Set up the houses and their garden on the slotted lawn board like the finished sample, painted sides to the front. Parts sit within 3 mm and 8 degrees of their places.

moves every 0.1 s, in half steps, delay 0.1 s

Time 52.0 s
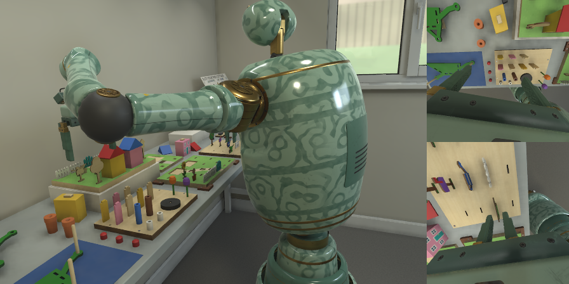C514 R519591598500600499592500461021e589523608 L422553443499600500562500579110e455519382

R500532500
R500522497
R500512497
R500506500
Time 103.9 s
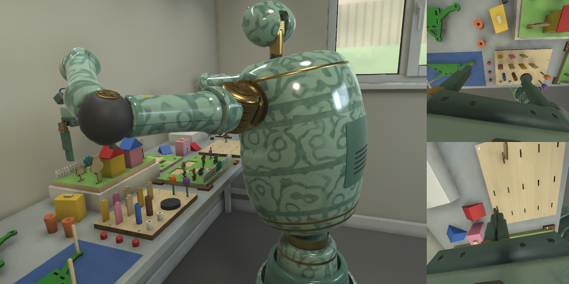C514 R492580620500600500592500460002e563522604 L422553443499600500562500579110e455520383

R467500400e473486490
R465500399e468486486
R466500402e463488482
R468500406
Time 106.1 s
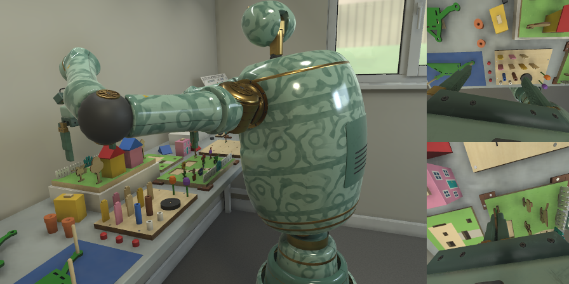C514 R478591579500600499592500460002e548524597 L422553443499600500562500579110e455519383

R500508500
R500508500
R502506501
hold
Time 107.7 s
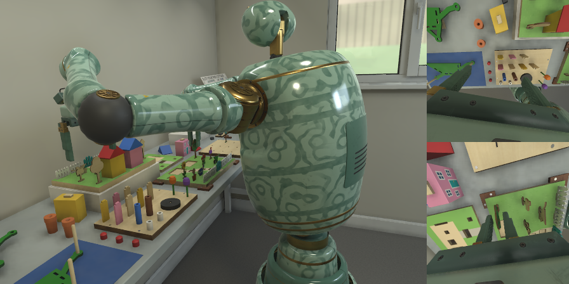C514 R478588579500600499592500460022e548523597 L422553443499600500562500579110e455519383

R503478500
hold
hold
R500500500
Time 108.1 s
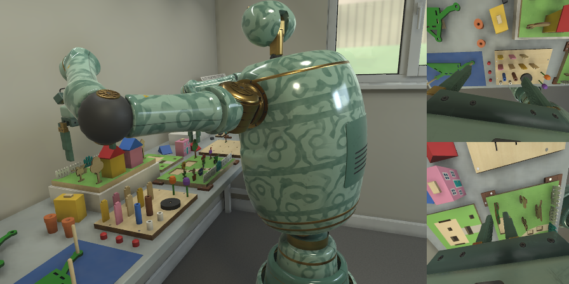C514 R478584579500600499592500460022e548521597 L422553443499600500562500579110e455519383

hold
R501496498500500500509
R501484498
R502470501
R504458508
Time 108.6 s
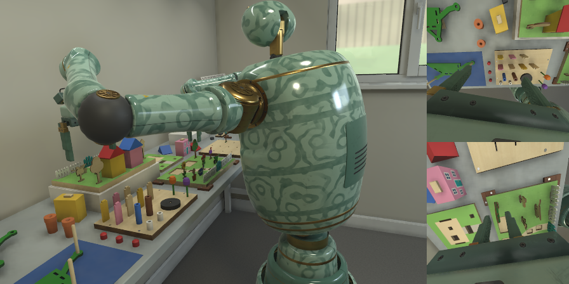C514 R478582579500600499592500460031e548520597 L422553443499600500562500579110e455520383

R511454518
R522466537
R534484558
R544496578
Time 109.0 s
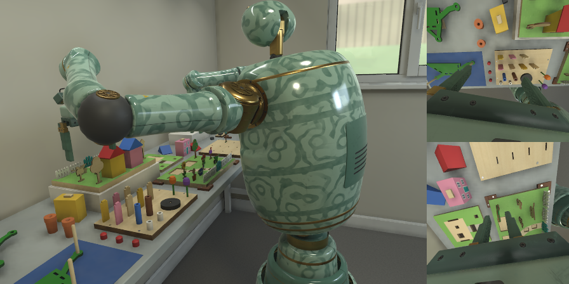C514 R482575585500600499592500460031e552516599 L422553443499600500562500579110e455519383

R550500590
R554502595e559504521
R555502596
R554502595
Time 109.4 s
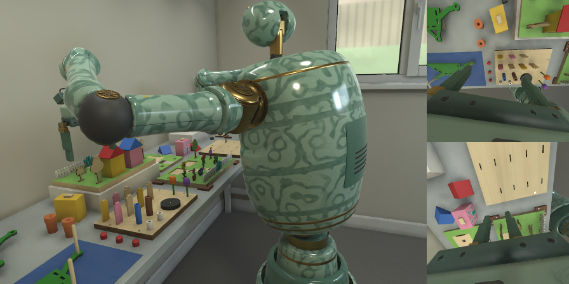C514 R492575604500600499592500460031e563517604 L422553443500600500562500579110e455520383

R554502595
R554502595
R554500595
R553500592
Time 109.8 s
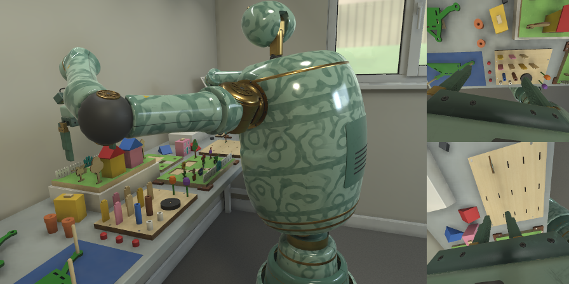C514 R503575625500600499592500460031e572520607 L422553443499600500562500579110e455520383

R551504585
R540512570
R527524550
R514542528
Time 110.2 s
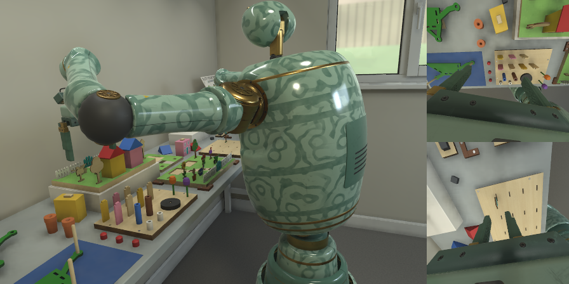C514 R513578642500600499592500460031e576522607 L422553443499600500562500579110e455520383

R506554512
R502554504e501518498
R500544500
R500530497
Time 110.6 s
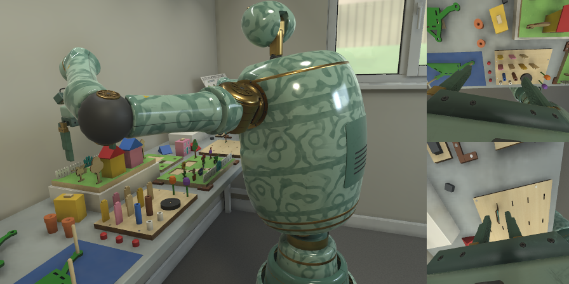C514 R514588645500600499592500460031e576527607 L422553443499600500562500579110e455520383

R501520498
R500510500
R500504500
hold
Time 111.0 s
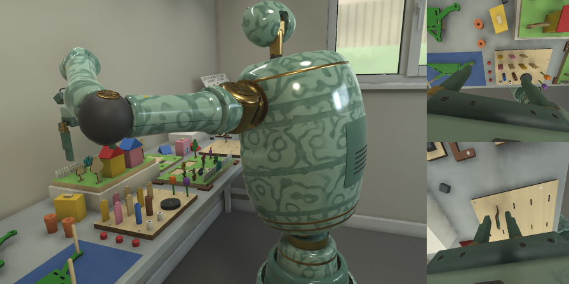C514 R514592645500600499592500460031e575529607 L422553443499600500562500579110e455520383

hold
R501500498500500500469
hold
hold
hold
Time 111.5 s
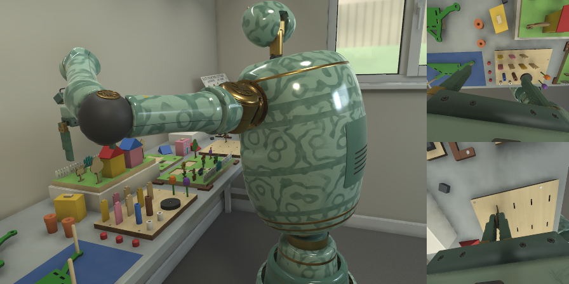C514 R514593645500600499592500460002e575529607 L422553443499600500562500579110e455520383

R502494501
R502482501
R501468498
R499448494
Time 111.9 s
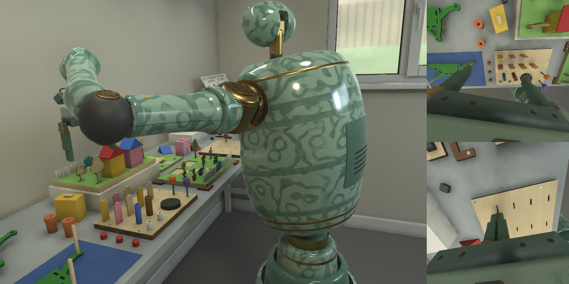C514 R514591645500600499592500460002e575528607 L422553443499600500562500579110e455520383

R496438489
R488450473
R479470452
R467486428
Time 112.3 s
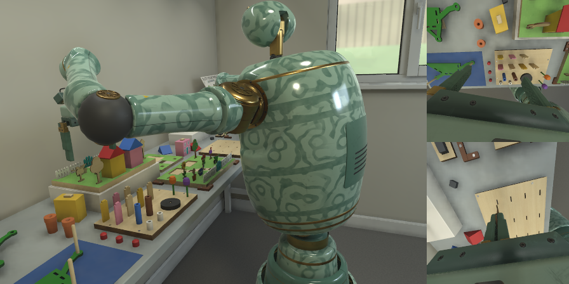C514 R513580642500600500592500460002e576524607 L422553443499600500562500579110e455520383

R458496409e494486498
R453498400
R452500397
R452500397
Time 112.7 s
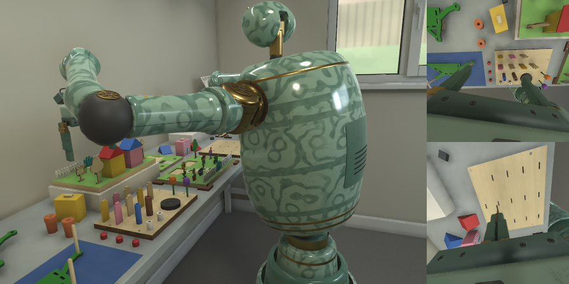C514 R504579624500600500592500460002e575521607 L422553443499600500562500579110e455520383

R452500397
R452498397
R452498397
R451500399
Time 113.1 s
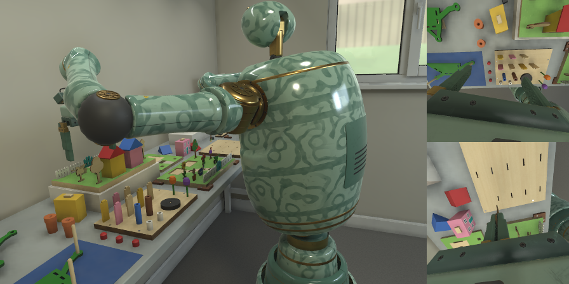C514 R494579602500600499592500460002e566519605 L422553443499600500562500579110e455520383

R451500399
R452498397e437484471
R452498397e432486464
R454500398e433488460
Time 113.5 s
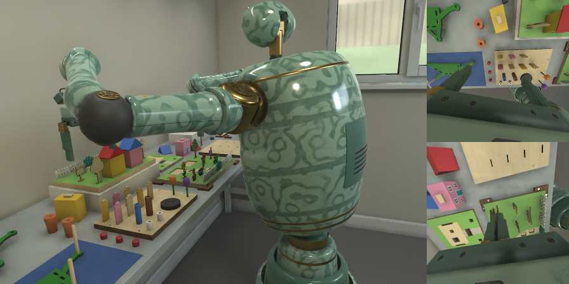C514 R484579580500600499592499460002e553517600 L422553443499600500562500579110e455520383

R452500397
R451498399
R451498399
R452498397
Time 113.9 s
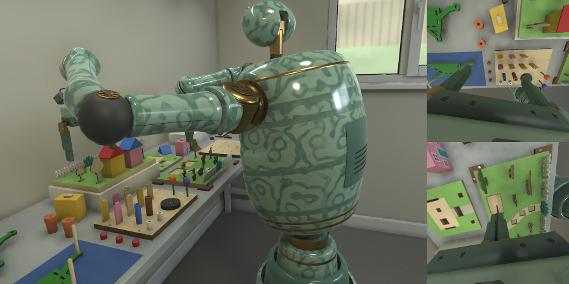C514 R474579558501600499592499460002e538515590 L422553443499600500562500579110e455520383

R454498398
R453500400
R455502404
R464506418
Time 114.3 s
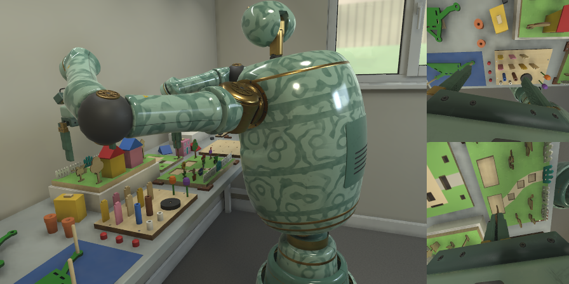C514 R463579536501600499592499460002e524515574 L422553443499600500562500579110e455520383

R473514440
R484528465
R492536484
R496530495
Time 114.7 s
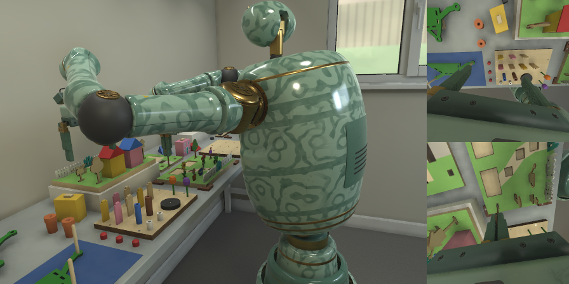C514 R457582522501600499592499460002e517518562 L422553443499600500562500579110e455520383

R500522497
R500512500
R502506501
hold
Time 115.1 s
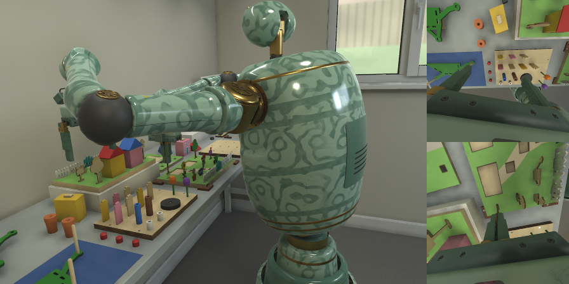C514 R456587521500600499592499460002e516521561 L422553443499600500562500579110e455520383

hold
hold
R502500501
R502504501
R502506501
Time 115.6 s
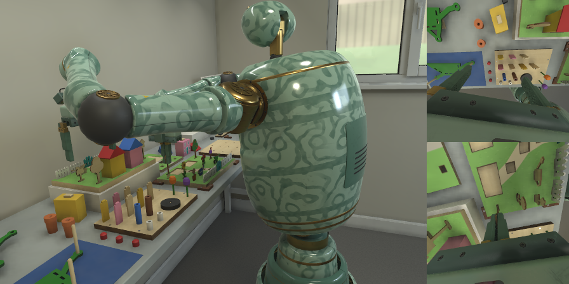C514 R457588522500600499592499460002e516521562 L422553443499600500562500579110e455520383

R500508500
R500508500
R501508498
R501512498
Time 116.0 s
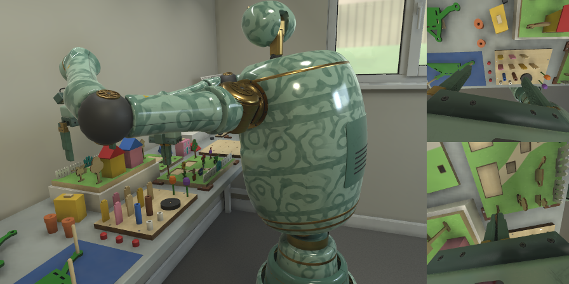C514 R457589522500600499592499460002e516522562 L422553443499600500562500579110e455520383

R501516498
R500500500
hold
hold
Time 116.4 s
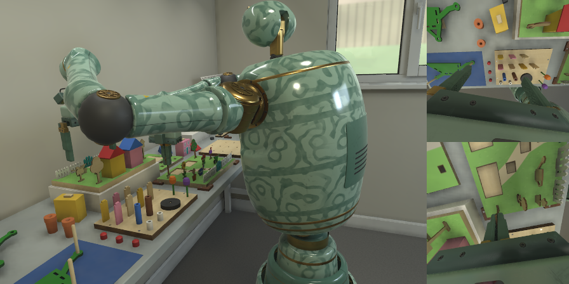C514 R456589522500600499592499460002e516522561 L422553443500600500562500579110e455520383

hold
hold
hold
R503496500
R503494500
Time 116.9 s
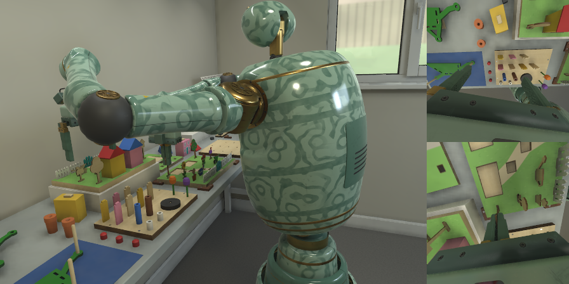C514 R456589522500600499592499460002e516522562 L422553443499600500562500579110e455520383

R499494502
R496498502
R496500502
R497498500
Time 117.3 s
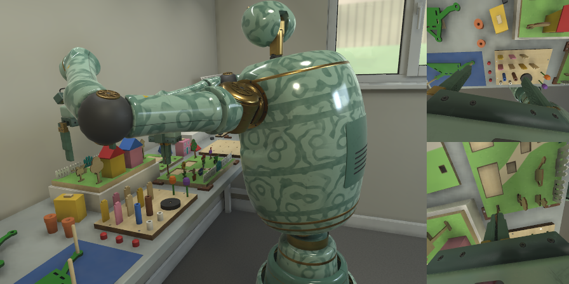C514 R456589522500600499592499460002e516522562 L422553443499600500562500579110e455520383

R497498500
hold
hold
hold
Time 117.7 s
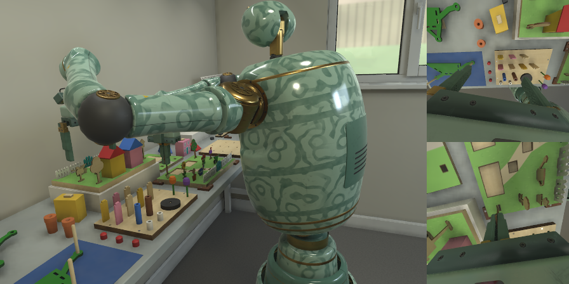C514 R455589522500600499592499460002e516522561 L422553443499600500562500579110e455520383

R507498498
R510498497
R507502498
R503504500
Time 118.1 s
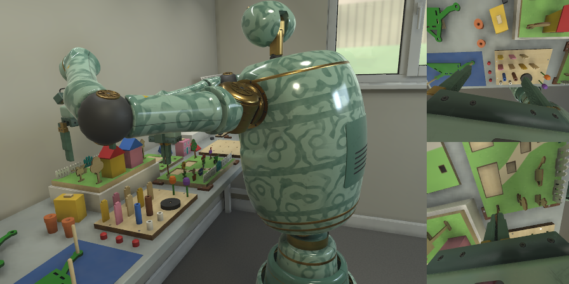C514 R457589522500600499592499460002e516522562 L422553443499600500562500579110e455520383

hold
hold
R501500498
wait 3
R502500501
R502502501
R502506501
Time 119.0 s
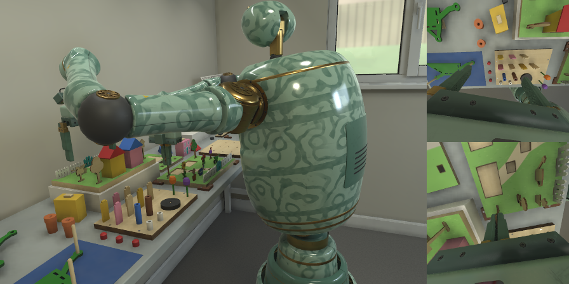C514 R457589522500600499592499460002e516522562 L422553443499600500562500579110e455520383

hold
R502504501
R502502501
R502504501
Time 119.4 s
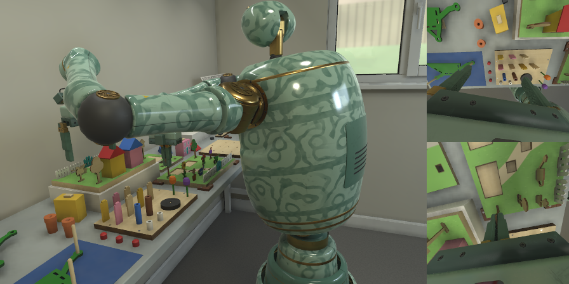C514 R457590522500600498592499460002e516523562 L422553443499600500562500579110e455520383

hold
R502504501
R502504501
R502504501
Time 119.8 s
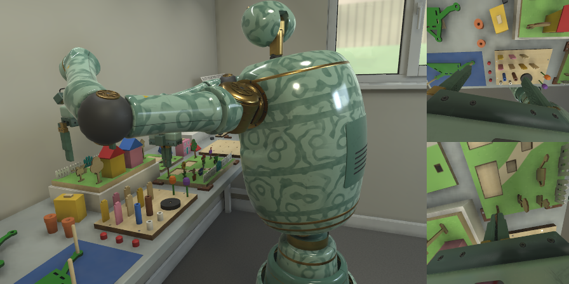C514 R457591522500600498592499460002e516524562 L422553443499600500562500579110e455520383

R502504501
R502506501
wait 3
R500506500
R500506503
R503506502
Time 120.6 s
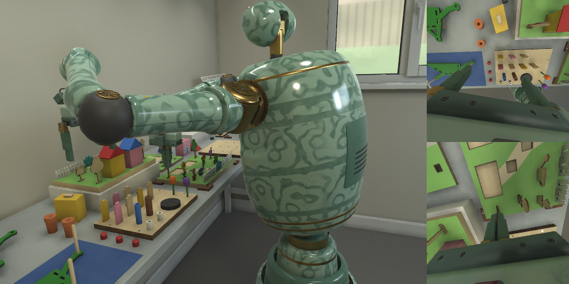C514 R457591521500600499592499460002e516524562 L422553443499600500562500579110e455520383

hold
R504506501
R503504500
R501506498
